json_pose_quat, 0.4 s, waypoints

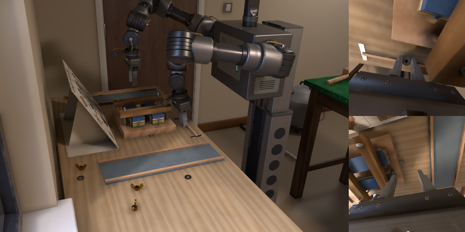R 519 -221 150, 0 0 -100, 5 -100 0, 56. L 342 17 19, -17 -1 -99, 5 -100 0, 23. Base. Camera 817 1257 661, -30 -86 -42, -95 32 2
{"right": {"position": [0.519, -0.221, 0.150], "rotation": [0.002, -1.000, -0.027, 0.000], "gripper": 0.056}, "left": {"position": [0.342, 0.017, 0.019], "rotation": [0.003, 0.996, 0.023, -0.085], "gripper": 0.023}, "base": [0.000, 0.000, 0.000]}

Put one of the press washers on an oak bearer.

{"left": {"position": [0.365, 0.006, 0.103], "rotation": [0.000, 0.998, 0.056, 0.016], "gripper": 0.000}}
